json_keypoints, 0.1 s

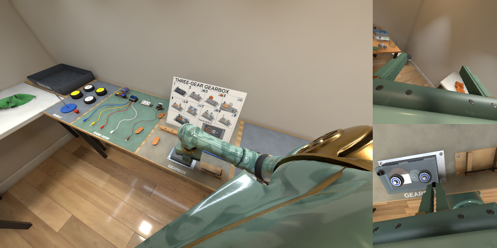R 333 -192 61, -1 1 -100, -77 -63 0, 6. L 222 634 610, 32 95 -7, 91 -28 29, 110. Base. Head -31 48. Camera 106 -41 639, 57 -34 -75, -52 -85 0
{"right": {"points": [333.3, -193.6, 180.6, 342.8, -183.6, 60.7, 322.3, -200.3, 60.6]}, "left": {"points": [183.7, 520.9, 618.2, 281.0, 616.0, 628.5, 162.2, 652.9, 590.9]}, "base": [0.0, 0.0, 0.000], "head": [-0.546, 0.846]}

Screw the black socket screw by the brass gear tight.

{"right": {"points": [333.4, -193.6, 180.3, 341.4, -186.8, 60.3, 324.2, -197.0, 60.3]}, "left": {"points": [183.8, 520.9, 618.1, 281.1, 616.0, 628.5, 162.2, 652.9, 590.9]}, "base": [0.1, 0.0, 0.000], "head": [-0.544, 0.846]}
